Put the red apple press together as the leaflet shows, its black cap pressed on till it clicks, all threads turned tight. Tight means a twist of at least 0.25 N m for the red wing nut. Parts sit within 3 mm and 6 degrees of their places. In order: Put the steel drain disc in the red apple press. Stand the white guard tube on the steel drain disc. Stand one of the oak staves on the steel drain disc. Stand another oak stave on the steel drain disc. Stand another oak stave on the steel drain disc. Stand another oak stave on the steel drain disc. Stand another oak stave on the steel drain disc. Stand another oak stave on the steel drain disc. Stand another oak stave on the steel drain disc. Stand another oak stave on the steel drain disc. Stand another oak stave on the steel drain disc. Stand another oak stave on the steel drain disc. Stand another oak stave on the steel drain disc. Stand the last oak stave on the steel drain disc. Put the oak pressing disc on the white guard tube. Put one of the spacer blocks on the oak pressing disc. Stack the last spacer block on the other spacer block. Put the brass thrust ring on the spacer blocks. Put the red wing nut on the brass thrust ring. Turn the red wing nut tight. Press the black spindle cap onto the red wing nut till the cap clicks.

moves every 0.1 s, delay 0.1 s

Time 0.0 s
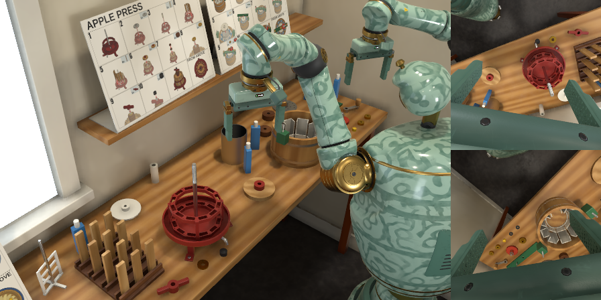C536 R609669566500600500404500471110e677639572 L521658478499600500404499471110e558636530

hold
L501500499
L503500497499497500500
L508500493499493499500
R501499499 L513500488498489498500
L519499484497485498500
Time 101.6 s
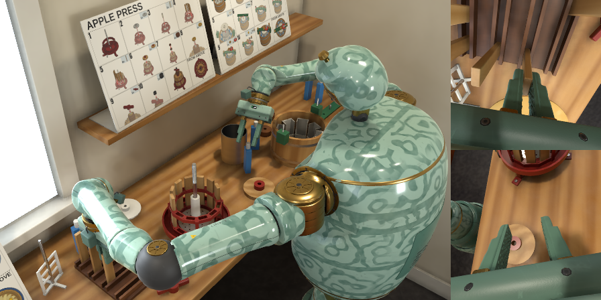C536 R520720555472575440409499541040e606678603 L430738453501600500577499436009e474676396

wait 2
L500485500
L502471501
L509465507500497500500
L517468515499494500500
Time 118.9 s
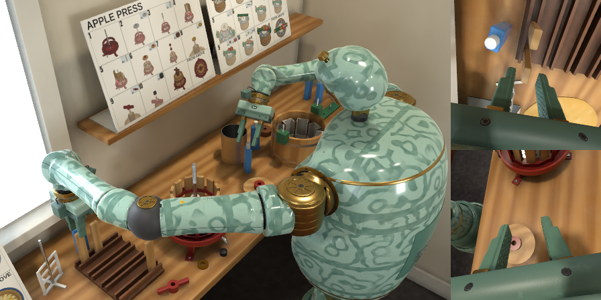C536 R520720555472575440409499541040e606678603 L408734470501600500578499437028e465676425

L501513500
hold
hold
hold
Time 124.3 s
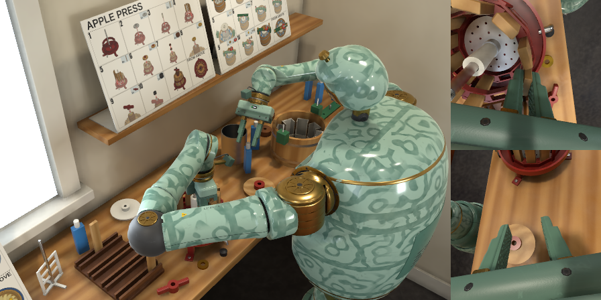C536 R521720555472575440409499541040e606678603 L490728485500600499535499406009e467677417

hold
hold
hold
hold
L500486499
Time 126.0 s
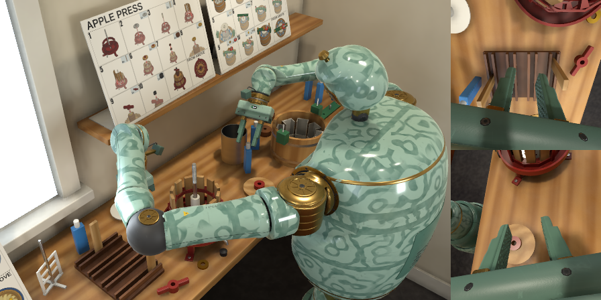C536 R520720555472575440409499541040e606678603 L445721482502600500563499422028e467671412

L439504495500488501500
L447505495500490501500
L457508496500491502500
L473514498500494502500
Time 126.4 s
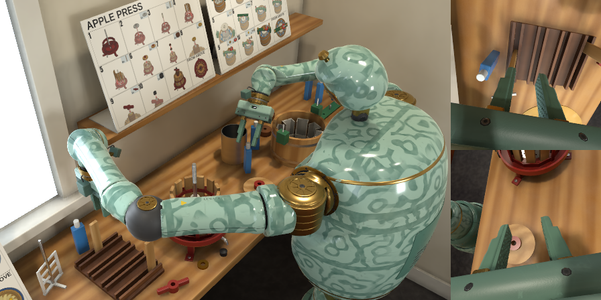C536 R520720555472575440409499541040e606678603 L422723480502600500575498433028e466671421

L486519499
L495514500
L499506500
L500500500
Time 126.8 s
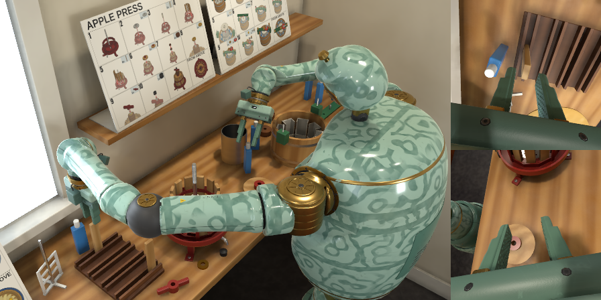C536 R520720555472575440409499541040e606678603 L416729480501600500577499436028e465673426

hold
hold
L500508500500499500500
L501517500
L501522500
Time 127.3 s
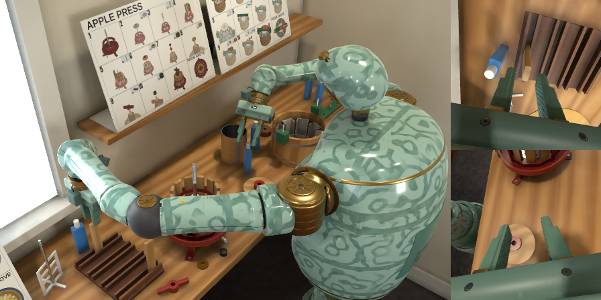C536 R520720555472575440409499541040e606678603 L416732480501600500578499437028e465675426

L501520500
L500512499
L501504500
L501500500
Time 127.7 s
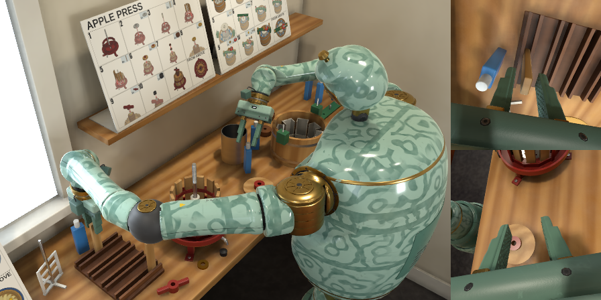C536 R520720555472575440409499541040e606678603 L416738480501600500578499437028e465678426

hold
L500499499499500500472
L500499500
hold
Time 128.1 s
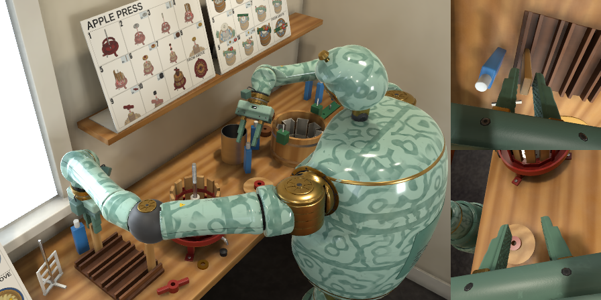C536 R520720555472575440409499541040e606678603 L416738480501600499578499437009e465678427

hold
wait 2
L501486500
L502473500501501500500
L510468500501505500500
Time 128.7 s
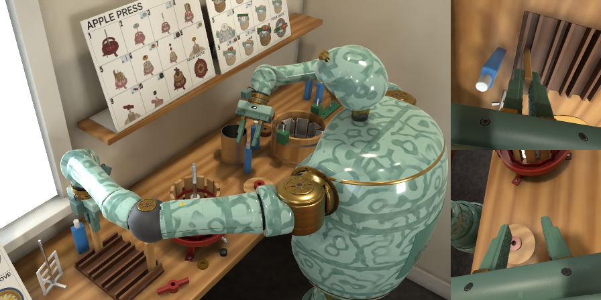C536 R520720555472575440409499541040e606678603 L416736480501600499578499437009e465677427

L521472501500509500500e501491486
L536473503499516500500
L549472504500522499500
L557471504500526499500
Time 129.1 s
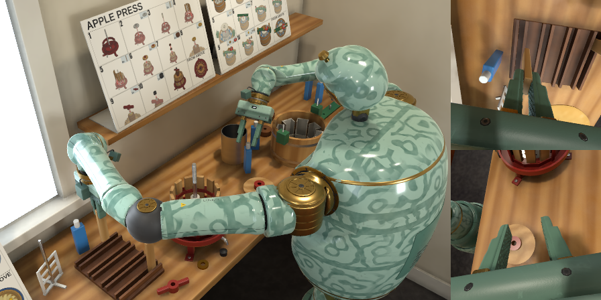C536 R520720555473575440409499541040e606678603 L424724481500600500569500427009e466672421

L559471504500527499500
L560471505499528499500
L560471505499528498500
L560471505500528498500
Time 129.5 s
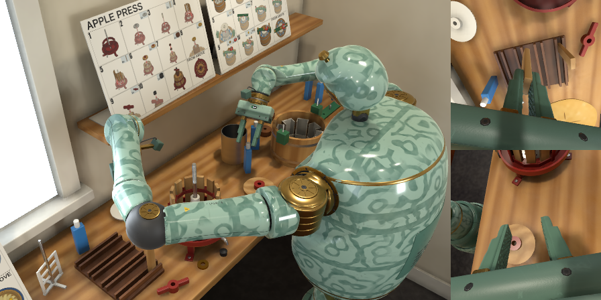C536 R520720555472575440409499541040e606678603 L451710482499600499532500405009e468665412

L560471505500527499500
L554474505500525499500
L546480504499521499500
L533495503499515498500
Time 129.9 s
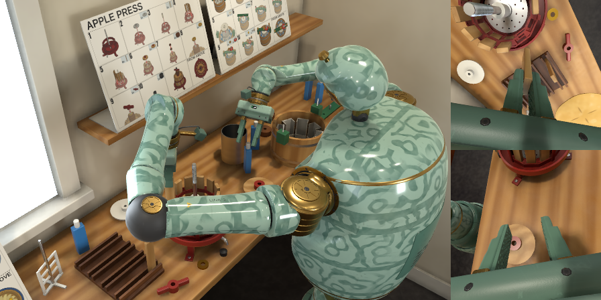C536 R520720555472575440409499541040e606678603 L474699484500600500495500400009e468660414

L521510502500509499500
L510520501500505499500
L503523500
L501516500
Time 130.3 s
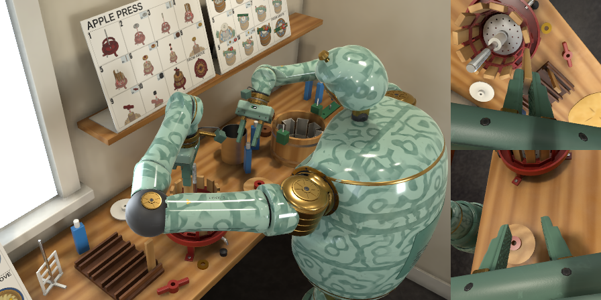C536 R520720555472575440409499541040e606678603 L481703485501600499484499401009e467662415

hold
hold
hold
L499504499
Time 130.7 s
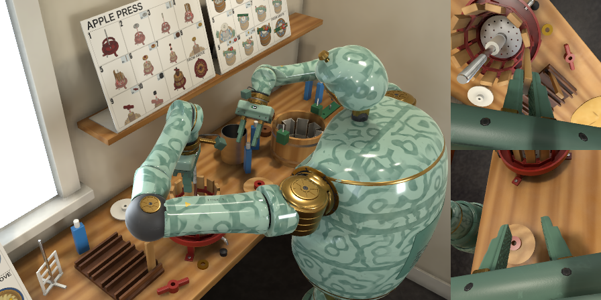C536 R520720555472575440409499541040e606678603 L481707485501600499483499401009e467664415

L499508499
L499510499
L500510499
L500507499
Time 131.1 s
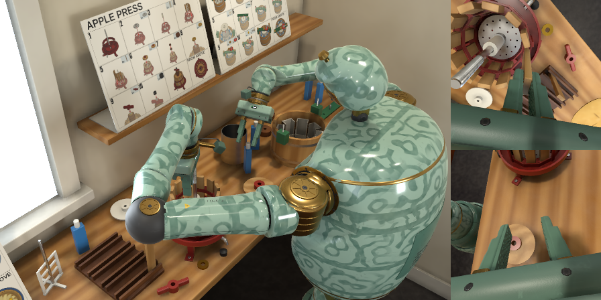C536 R520720555472575440409499541040e606678603 L481710485501600499483499401009e467665414

hold
hold
hold
L500514500
L500528500
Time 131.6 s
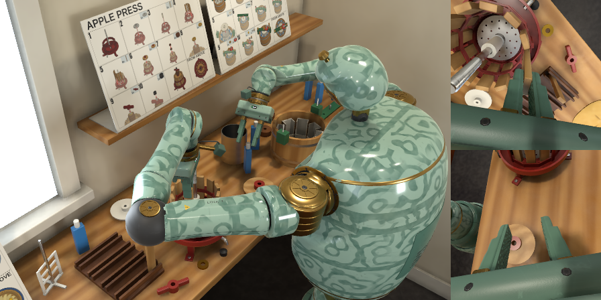C536 R520720555472575440409499541040e606678603 L481711484501600499483499401009e467666414

L500533500
L500529500
L499525500
L499519500
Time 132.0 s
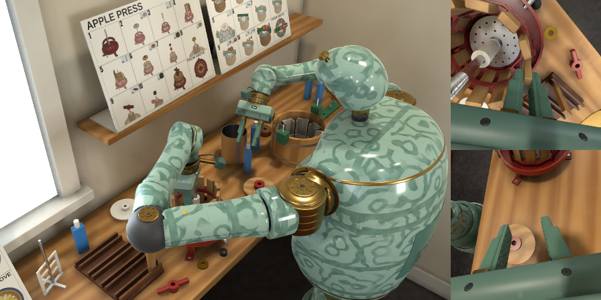C536 R520720555472575440409499541040e606678603 L481723485501600499483499401009e467672414

L499510500
hold
hold
L499502500500500500519
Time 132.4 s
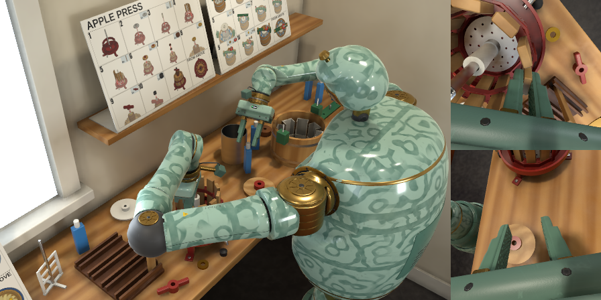C536 R521719555472575440409499541040e606678603 L481728485501600499483499401009e467674413

hold
hold
hold
L501499499
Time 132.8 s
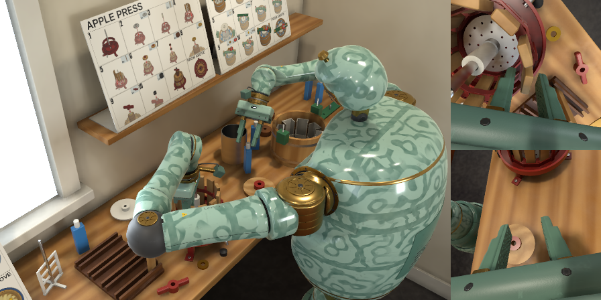C536 R520720555473575440409499541040e606678603 L481729485501600499483499401028e467674413

hold
hold
hold
L501487500
L500475500500499500500
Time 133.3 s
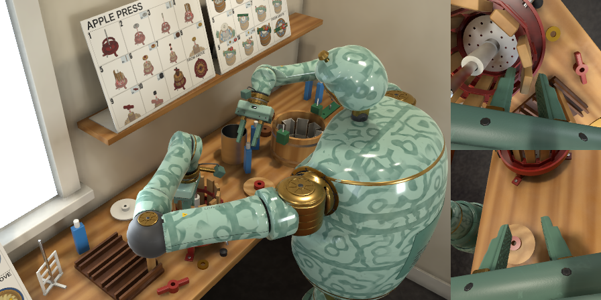C536 R520720555472575440409499541040e606678603 L481729484501600499483499401028e467674413

L498472498500497500500
L494478494500493500500
L487489487500484500500
L480498481500476501500
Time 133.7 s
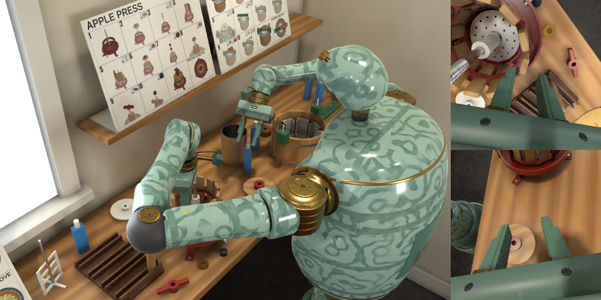C536 R520720555472575440409499541040e606678603 L479718483501600499491499400028e467670412

L473504475500468501500
L469505472500462500500
L467506470500460500500
L467506470499461501500
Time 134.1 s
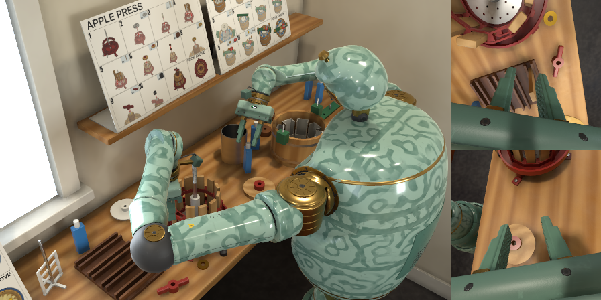C536 R520720555472575440409499541040e606678603 L467720473501600500538499408028e471671402

L473507475499467501500
L479509480500474501500
L487515488500484501500
L493519493500491500500
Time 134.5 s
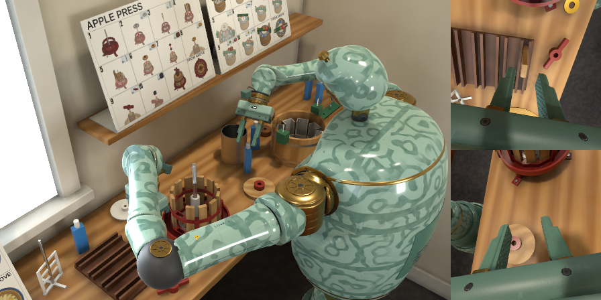C536 R520720555472575440409499541040e606678603 L457724463500600499574499433028e475673394

L497514497
hold
L501500500
hold
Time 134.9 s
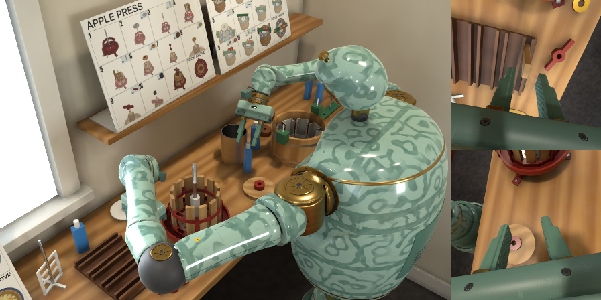C536 R520720555472575440409499541040e606678603 L455728462501600499577499437028e476674393

hold
hold
L500508500
L501517501
L501522501
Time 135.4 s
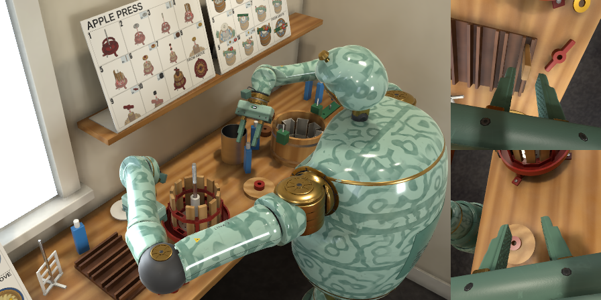C536 R520720555472575440409499541040e606678603 L455731462501600499577499436028e476674393

L501520501
L500512500
hold
hold
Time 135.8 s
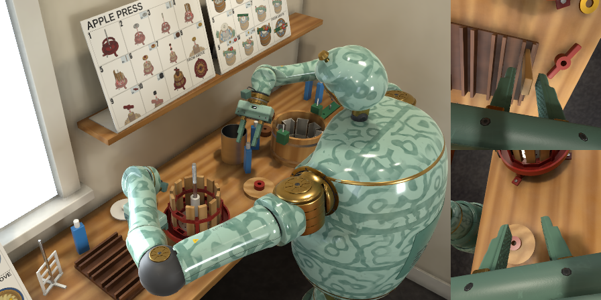C536 R520720555472575440409499541040e606678603 L455737463501600499577499436028e475677393

hold
L501500500500499500472
hold
hold
hold
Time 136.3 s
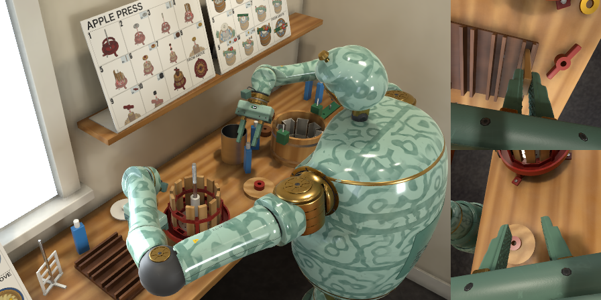C536 R520720555472575440409499541040e606678603 L456738463501600499578499437009e475677393

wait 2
L500486500
L501473500500499500500
L503469503500494500500
L506472508500487500500
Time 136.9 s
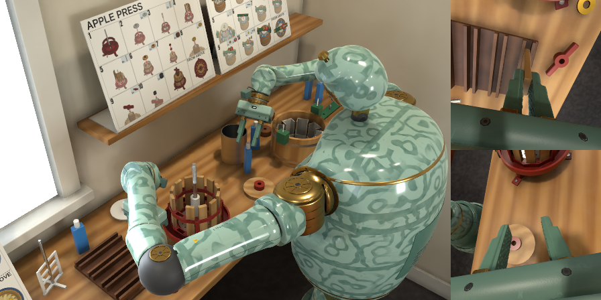C536 R520720555472575440409499541040e606678603 L456732463501600499578499437009e476675393

L510473514500477500500
L513473519500468500500
L516473522500462500500
L517471524500459500500
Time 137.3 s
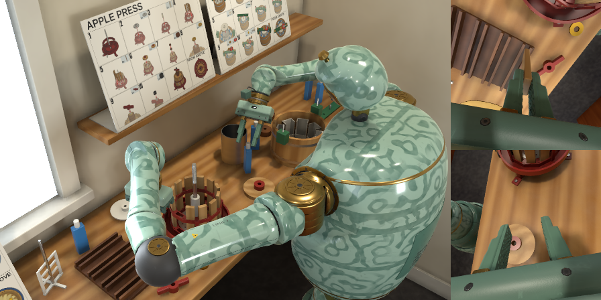C536 R520720555472575440409499541040e606678603 L459721468500600499593499464009e473673397

L517471524500459500500
L517470524500458500500
L517471523500459500500
L517471523500459500500
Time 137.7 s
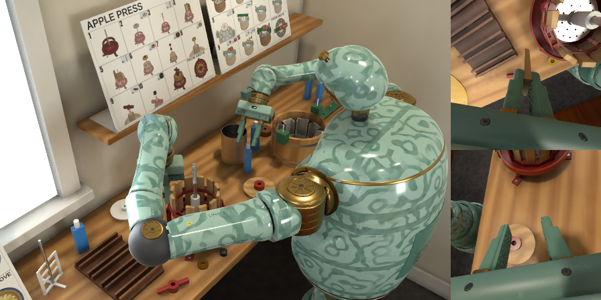C536 R520720555472575440409499541040e606678603 L466709478500600499597500523009e469671407

L516475521500463501500
L513482518500469501500
L509497512501479500500e498497513
L505511507501487500500
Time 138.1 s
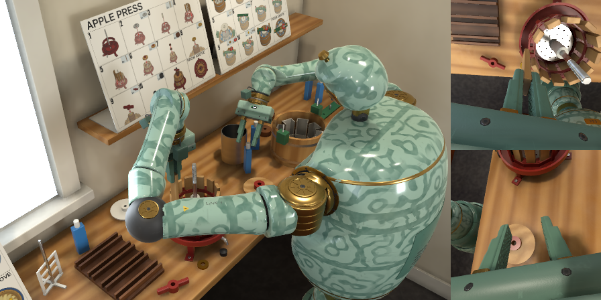C536 R520720555472575440409499541040e606678603 L472699487499600498572502569009e466668419

L503521502
L501523500500498500500
L500515499
hold
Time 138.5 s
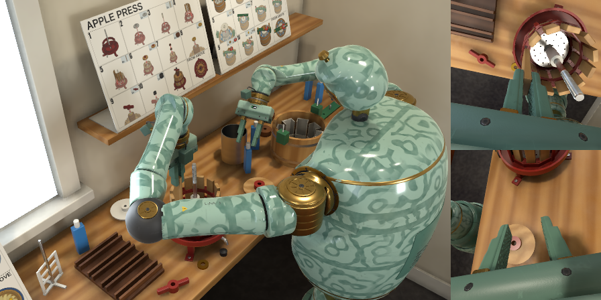C536 R520720555472575440409499541040e606678603 L474706488499600499564501577009e466671420

hold
L501499500
hold
hold
L501504500
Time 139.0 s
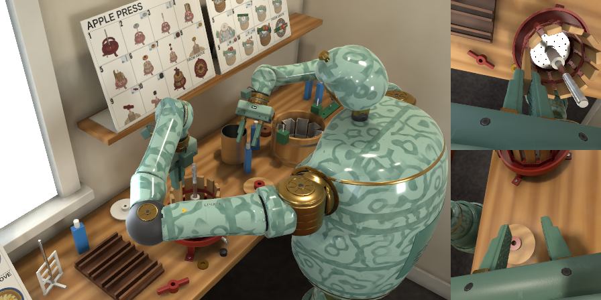C536 R520720555472575440409499541040e606678603 L474707488499600499564501577009e466672419

L501508500
L501510499
L500509499
L500506500
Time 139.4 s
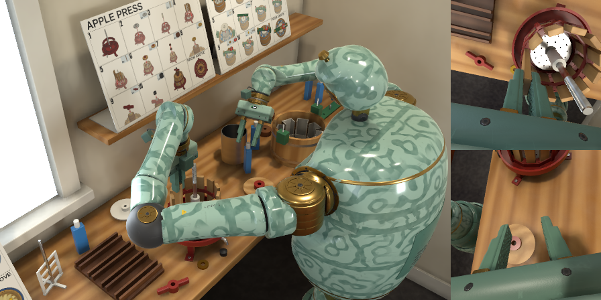C536 R520720555472575440409499541040e606678603 L474710488499600499564501577009e466673419

L501502500
hold
hold
L500514499
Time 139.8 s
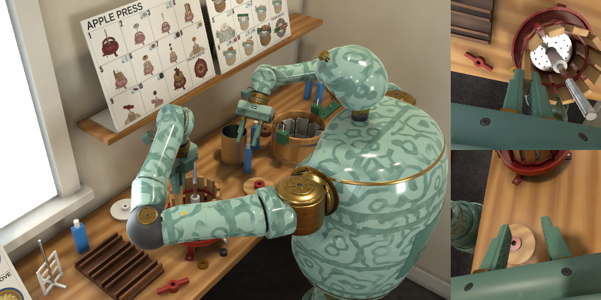C536 R520720555472575440409499541040e606678603 L474712488499600499564502577009e466674419

L500528500
L500533500
L500529499
L501524499
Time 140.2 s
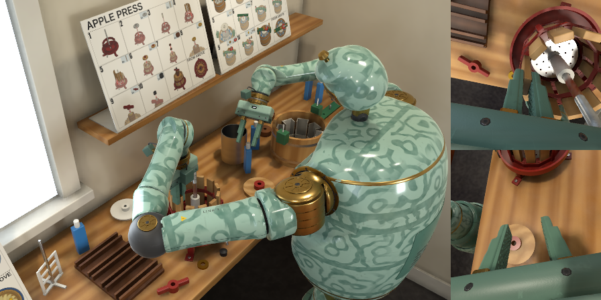C536 R520720555472575440409499541040e606678603 L474722488499600499564501577009e466679418

L501519500
L501511500
hold
hold
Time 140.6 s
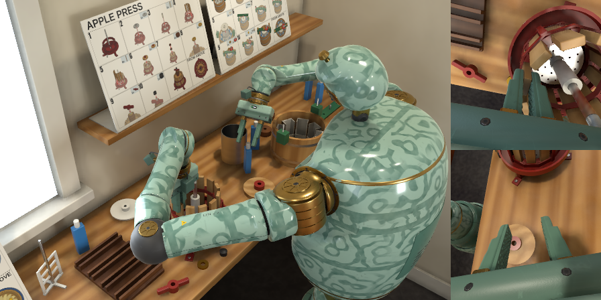C536 R520719555472575440409499541040e606678603 L474728488499600499564501577009e467683417

L501503499500500499519
hold
L500502500500500500500
hold
hold
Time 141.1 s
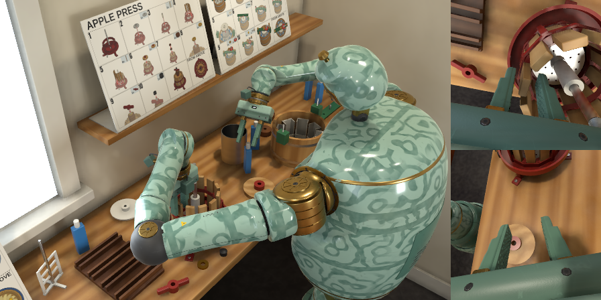C536 R520720555472575440409499541040e606678603 L474729488500600499564501577028e467684417

hold
R503513497503507498500 L500485500
R507529495506515495500 L501473499
R514544493508523494500 L501470494
